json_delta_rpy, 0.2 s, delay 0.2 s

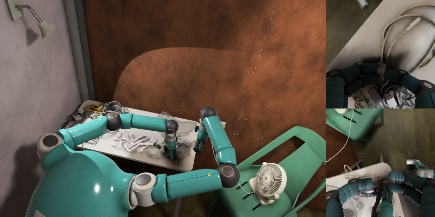R 502 -347 171, 0 0 -100, -100 5 0, 27, tips 0 -22 129, 12 21 131, -12 21 131. L 513 -177 3, 1 0 -100, 60 80 1, 8, tips 0 14 128, 12 -13 130, -12 -10 130. Camera -448 -496 1249, 70 27 -66, 41 -91 6

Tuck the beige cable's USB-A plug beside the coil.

{"left": {"position": {"x": 5.7, "y": -2.8, "z": 6.7}, "rotation": {"roll": 0.1, "pitch": 0.0, "yaw": 5.4}, "grip": 0.00}}
